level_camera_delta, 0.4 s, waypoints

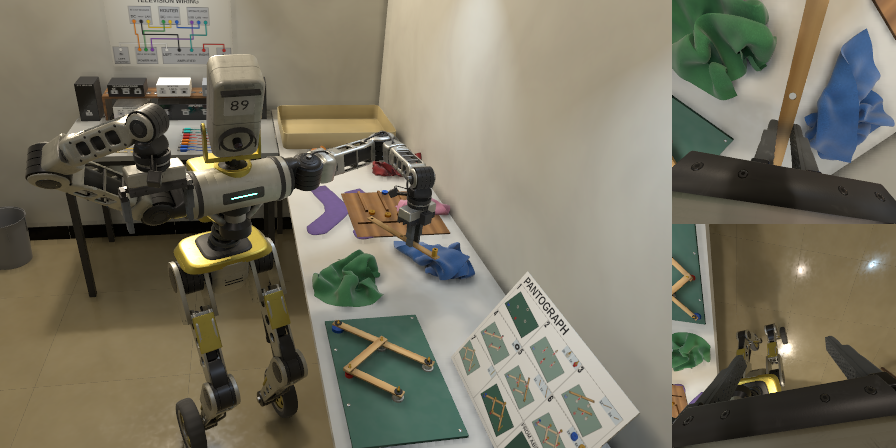R -332 577 967, 0 100 0, -86 0 -51, 110. L 270 855 1371, 0 100 0, 76 0 64, 19. Base. Camera 999, 2 51 86, 100 -5 0

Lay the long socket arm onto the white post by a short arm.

R500500500 L500500500500500500481 B500500363
